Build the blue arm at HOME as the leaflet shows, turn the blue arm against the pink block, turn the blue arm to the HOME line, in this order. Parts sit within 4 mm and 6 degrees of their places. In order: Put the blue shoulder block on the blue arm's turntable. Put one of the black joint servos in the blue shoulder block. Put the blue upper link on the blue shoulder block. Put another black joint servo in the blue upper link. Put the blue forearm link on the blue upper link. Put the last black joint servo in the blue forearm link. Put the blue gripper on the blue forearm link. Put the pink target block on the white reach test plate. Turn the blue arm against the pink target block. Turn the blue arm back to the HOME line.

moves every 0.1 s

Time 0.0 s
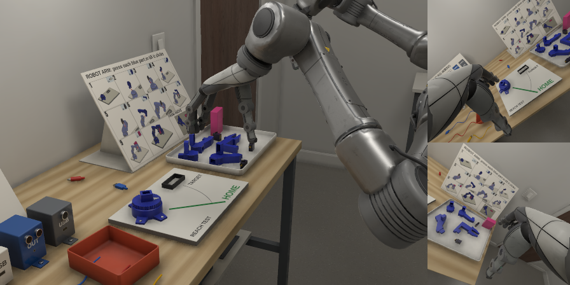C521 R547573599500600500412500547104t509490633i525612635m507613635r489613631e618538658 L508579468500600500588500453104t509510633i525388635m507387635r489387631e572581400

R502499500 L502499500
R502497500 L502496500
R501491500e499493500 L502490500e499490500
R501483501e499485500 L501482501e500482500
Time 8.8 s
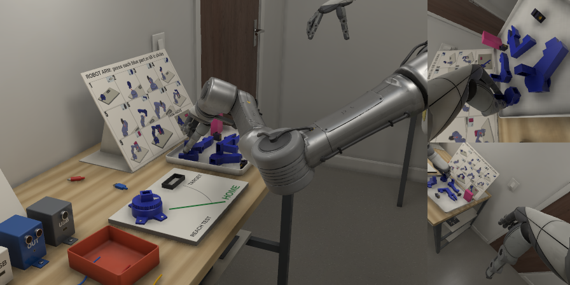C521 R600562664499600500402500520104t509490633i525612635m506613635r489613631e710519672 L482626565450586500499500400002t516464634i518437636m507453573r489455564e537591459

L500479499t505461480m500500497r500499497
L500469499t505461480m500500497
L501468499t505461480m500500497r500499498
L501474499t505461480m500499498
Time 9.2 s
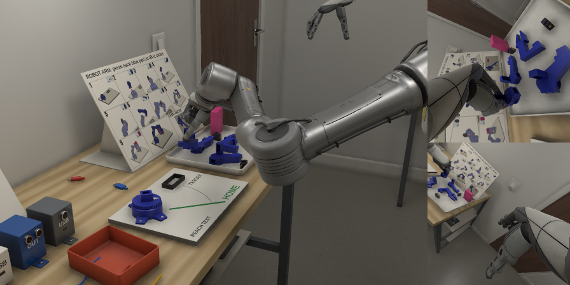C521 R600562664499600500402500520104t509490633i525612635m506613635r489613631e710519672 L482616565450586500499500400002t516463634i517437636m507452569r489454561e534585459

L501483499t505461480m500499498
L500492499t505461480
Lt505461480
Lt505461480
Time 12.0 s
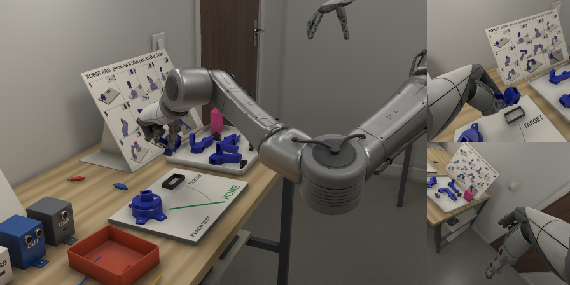C521 R600562664499600500402499520104t509490633i525612635m506613635r489613631e710519672 L473603515510592537588509453003t516463634i517437636m507451567r489454560e552582423

L496500474510486493500t504461481
L496500473510486493500t504461481
L496501473510486493500t504461481
L496501474511486494500t504461481
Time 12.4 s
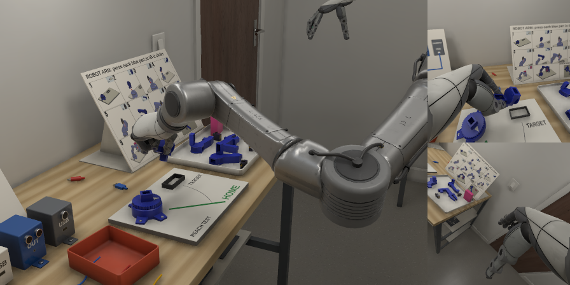C521 R600562664499600500402500520104t509490633i525612635m506613635r489613631e710519673 L471603504511584552596505473003t516463634i517437636m507451567r489454560e559584417

L497502474512485495500t504461481
L498502474512485497500t504461481
L499502474512486499500t504461481
L499503474512486501500t504461481
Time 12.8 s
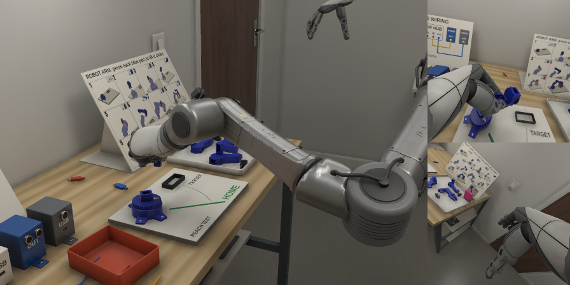C521 R600562664499600500402500520104t509490633i525612635m506613635r489613631e710519673 L469604493501572569600502496003t516463634i517437636m507451567r489454560e568590412

L499503475512485501500t504461481
L499503475513485501500t504461481
L498503476513485501500t504461481
L498508477511487501500t504461481
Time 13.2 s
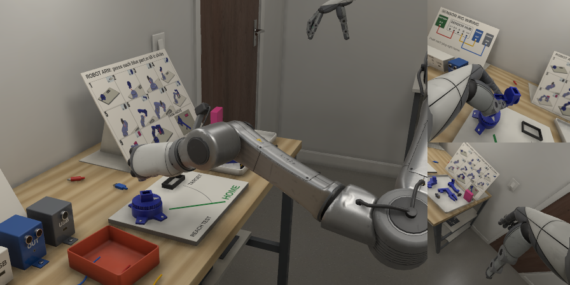C521 R600562664500600500402500520104t509490633i525612635m506613635r489613631e710519673 L467605482484558580598502519003t516463634i517437636m507451567r489454560e579601412

L499515480510488501500t504461481
L500519486507491501500t504461481
L501519493t504461481
L501513499t504461481
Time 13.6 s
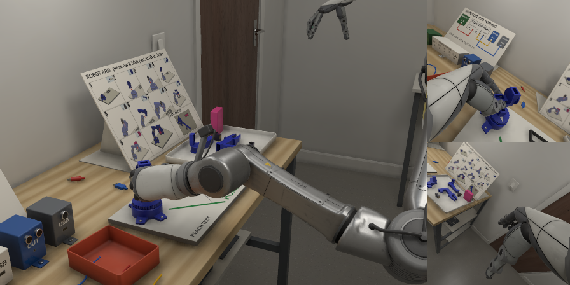C521 R600562664500600500402500520104t509490633i525612635m506613635r489613631e710519673 L466612476473550583595500531003t516463634i517437636m507451567r489454560e586611415

L501507500t503461481
L501501500501500500500t503461481
L501499500t503461481
Lt503461481
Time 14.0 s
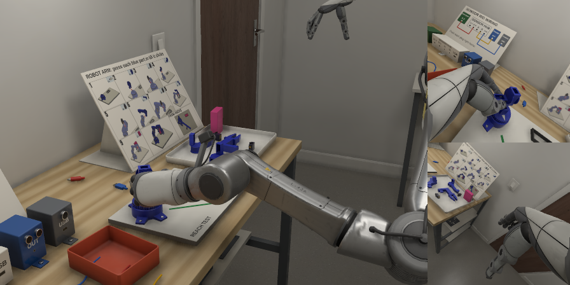C521 R600562664500600500402500520104t509490633i525612635m506613635r489613631e710519673 L466614476473549583595500531003t516463634i517437636m507451567r489454560e586611416

L501500500t503461481
L502503501500500499500t503461481
L502504501500500498500t503461481
L502503500t503461481
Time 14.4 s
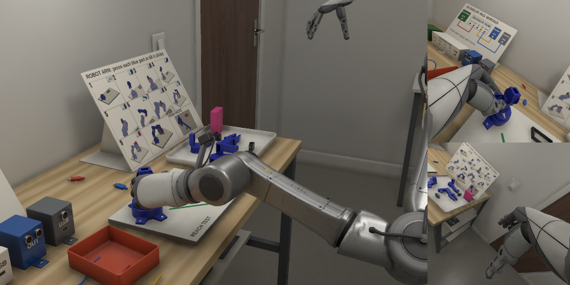C521 R600562664500600500402500520104t509490633i525612635m506613635r489613631e710519673 L466615477474550583595499531003t516463634i517437636m507451567r489454560e587612416

L501502499t503461481
L501503499t503461481
L501503499t503461481
L501503500t503462481
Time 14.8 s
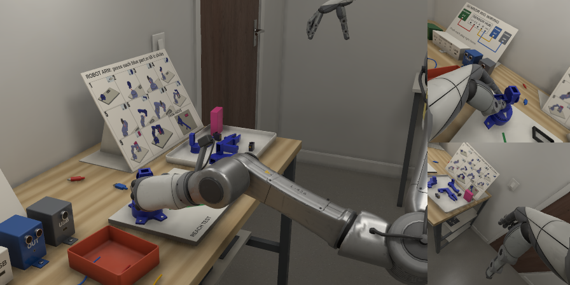C521 R600562664499600500402500520104t509490633i525612635m506613635r489613631e710519673 L466616476474549583595499531003t516463634i517437636m507451567r489454560e587612416

L501504501t503462481
L501505502t503462481
L501504501t503462481i509541475
L501503501t503462481
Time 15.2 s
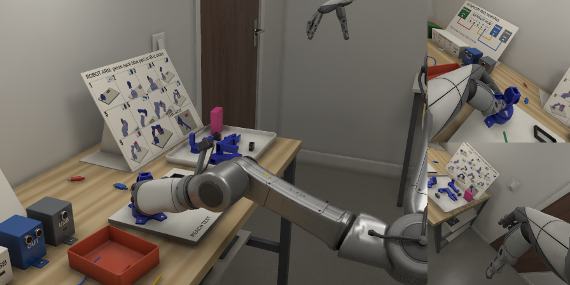C521 R600562664500600500402500520104t509490633i525612635m506613635r489613631e710519673 L466618477474550583595499531003t516463634i517437636m507451567r489454560e587613417

L501503501499500500500t503461481
L501504500t503461481i509541476
L501504500499500499500t503461481
L501504501t503462481
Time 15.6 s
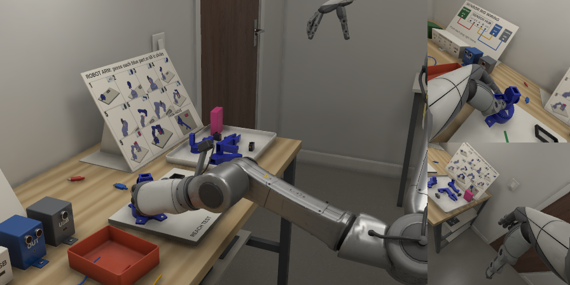C521 R600562664499600500402499520104t509490633i525612635m506613635r489613631e710519673 L466619477474551582595499531003t516463634i517437636m507451567r489454560e587613417

Lt503462481
Lt503462481
Lt503462481
L501503500t503462481
L501501500501500500500t502462481
L501500500t502462481
L501499500501500500500t502462481
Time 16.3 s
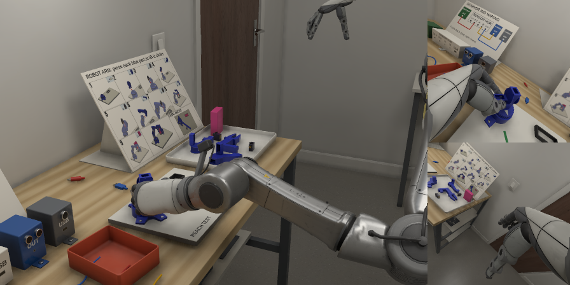C521 R600562664500600500402500520104t509490633i525612635m506613635r489613631e710519673 L466619477474550583595499531003t516463634i517437636m507451567r489454560e587613417

Lt502462481
Lt503462481i509541475
Lt503461481
Lt502462481
Lt502462481
Lt500479493i504523491
L502500500t500499500i500501500
Lt500501500i500499500
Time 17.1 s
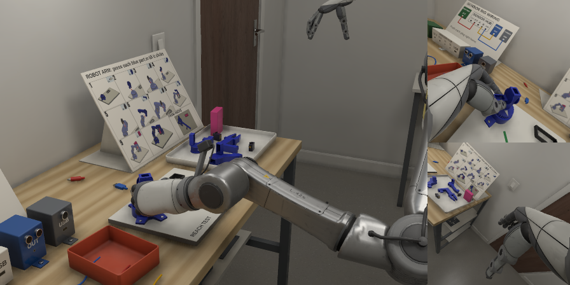C521 R600562664500600500402500520104t509490633i525612635m506613635r489613631e710519673 L466619477474549583595499531004t516465634i517436636m507451567r489454560e587613417

L501501500
Lt500500499i500500499
Lt500501500
L502497497t499504499i499496499m500500501r500500501
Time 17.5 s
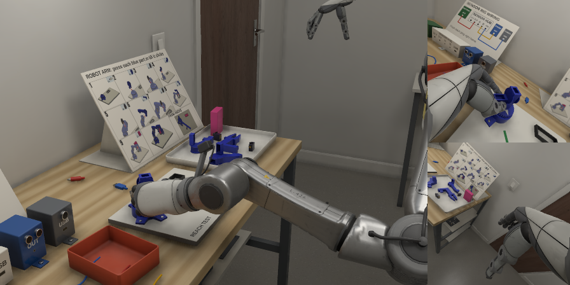C521 R600562664500600500402500520104t509490633i525612635m506613635r489613631e710519673 L466619477474550583595498531007t516466634i517434636m507451567r489454560e587614417

L504493490t499507500i499492500m500500502r500502505
L506485482t499509500i499488500m500501508r500502508
L508476476t499506500i500492500m500501505r500502508
L510467483499500500500t501494500i500505500m500501510r500501507
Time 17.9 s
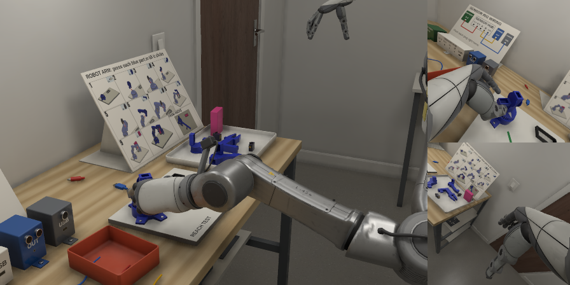C521 R600562664500600500402500520104t509490633i525612635m506613635r489613631e710519673 L468614471474549583595498531020t514474634i516424635m507453573r489456567e590609412

L513461499497498499500t501494500i500505500
L515462521496496498500
L515469540494495498500t500497500i500504500
L515476551493495498500t500492498i501510498m500500499r500500499
